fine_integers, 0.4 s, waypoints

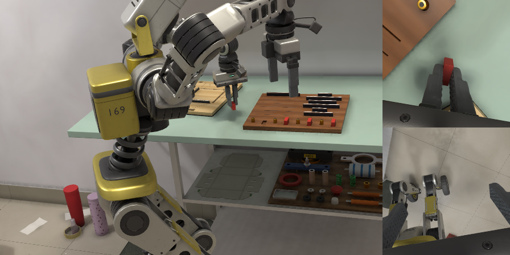R 330 -280 327, 0 0 -100, 0 -100 0, 110. L 361 269 75, 0 0 -100, -100 3 0, 11. Base. Camera -159 -1466 811, 18 89 -41, 96 -25 -12
32987,-27996,32655,-31401,-2,3,11000,36086,26896,7515,-21836,22579,-50,1090,0,0,0

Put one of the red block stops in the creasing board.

32975,-27988,32654,-31409,-3,0,11000,29293,35146,7535,-26328,17127,21,0,-11,-1,3
